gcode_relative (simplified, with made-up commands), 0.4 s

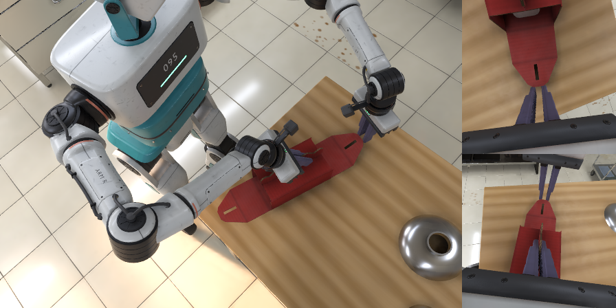R 475 63 86, 28 50 -82, 87 -49 0, 4. L 572 235 38, 0 1 -100, -87 49 0, 14. Base. Camera 633 -328 1063, -32 28 -91, 82 56 -12

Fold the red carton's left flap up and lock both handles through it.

T1 G91 G1 X0.0 Y0.0 Z0.0 A0.0 B0.0 C0.0 S5.1
T2 G91 G1 X-9.2 Y-16.7 Z41.7 A-8.4 B5.0 C-0.2 S13.9
